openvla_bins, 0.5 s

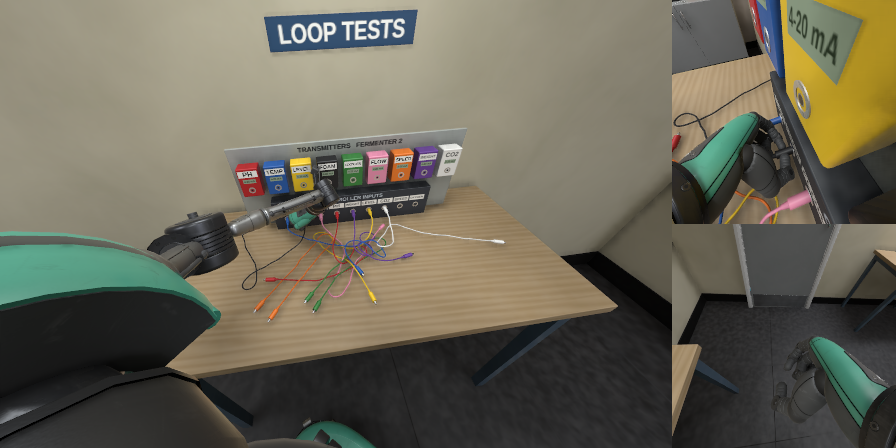R 574 259 245, 2 38 93, 95 28 -13, 10, tips 18 29 106, 18 65 108, 7 43 74, -10 40 66, -22 39 59. L -113 -12 817, 9 33 94, 97 -23 -2, 0, tips 18 -36 106, 18 -57 108, 7 -46 62, -10 -43 56, -22 -42 51. Base. Head 32 37. Camera 556, -4 -76 -65

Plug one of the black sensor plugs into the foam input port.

128 128 128 128 128 128 26 128 128 128 128 128 128 128 128 128 128 128 128 128 128 128 129 132 123 128 128 128 0 126 134 131 126 123 132 128 128 128 128 128 128 128 128 128 128 128 128 128 128
